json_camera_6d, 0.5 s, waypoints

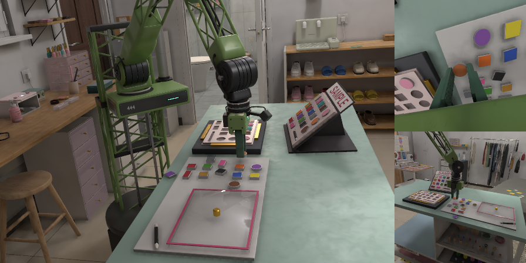R 131 69 1136, 10 93 34, -22 36 -91, 28. Base. Camera 495, -10 -93 -34
{"arm": {"position": [0.131, 0.069, 1.136], "rotation": [0.969, -0.011, -0.245, -0.225, 0.357, -0.906], "gripper": 0.028}, "base": [0.000, 0.000, 0.000]}

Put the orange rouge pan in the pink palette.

{"arm": {"position": [0.119, 0.024, 1.205], "rotation": [0.969, -0.001, -0.248, -0.231, 0.354, -0.906], "gripper": 0.000}, "base": [0.000, 0.000, 0.001]}
